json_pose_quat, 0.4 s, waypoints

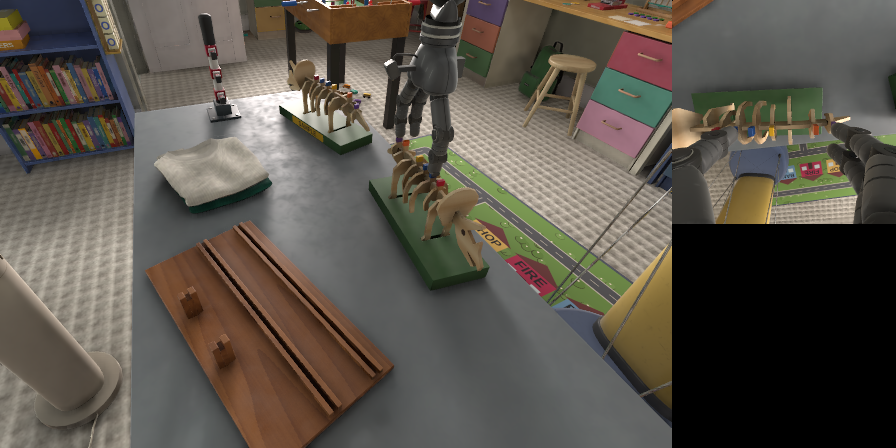R 624 -236 154, 0 3 -100, -2 -100 -3, 120, tips 0 -72 176, 15 71 178, -15 70 178. Camera 913 325 500, -17 -72 -67, -98 21 2
{"arm": {"position": [0.624, -0.236, 0.154], "rotation": [0.017, -1.000, 0.012, 0.001], "gripper": 0.120, "thumb": [0.000, -0.072, 0.176], "index": [0.015, 0.071, 0.178], "middle": [-0.015, 0.070, 0.178]}}

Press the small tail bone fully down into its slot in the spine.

{"arm": {"position": [0.623, -0.237, 0.145], "rotation": [0.025, -1.000, 0.011, 0.006], "gripper": 0.119, "thumb": [0.000, -0.070, 0.178], "index": [0.015, 0.070, 0.178]}}
